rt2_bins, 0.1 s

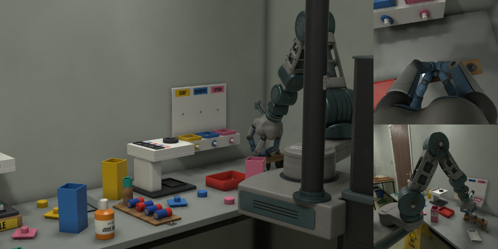R 508 -328 89, 55 -14 -83, -74 -54 -40, 13, tips 0 -9 158, 11 0 158, 0 23 157, -21 0 156. Base. Camera -803 1274 528, 71 -68 -16, -69 -72 -1

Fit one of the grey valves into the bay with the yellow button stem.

0 128 128 130 128 128 128 255 128 128 128 128 128 128 128 128 128 128 128 128 128 128 128
